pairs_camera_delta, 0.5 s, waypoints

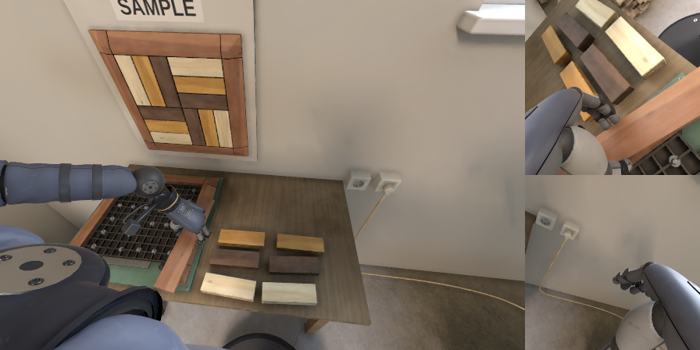R 464 128 248, 0 68 73, 41 -67 62, 96, tips 15 -12 123, 21 106 124, 4 106 125, -13 107 122, -28 104 102. L -217 180 631, -25 62 75, -95 -32 -5, 45, tips 15 -17 124, 24 -76 126, 7 -76 126, -10 -43 56, -22 -42 51. Base. Head 24 47. Camera 654, 0 -68 -73

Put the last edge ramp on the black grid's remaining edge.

R: position x=+0 y=+0 z=+0 | L: position x=-76 y=+21 z=-21 rotation rx=+0.1 ry=+23.0 rz=+24.9 grip=-15 thumb thumb_x=+2 thumb_y=-29 thumb_z=-7 index index_x=-1 index_y=+14 index_z=-2 middle middle_x=-1 middle_y=+15 middle_z=-4 ring ring_x=+0 ring_y=+1 ring_z=+0 little little_x=+1 little_y=+0 little_z=+0 | base forward=+0 left=+0 turn_left=+0.0
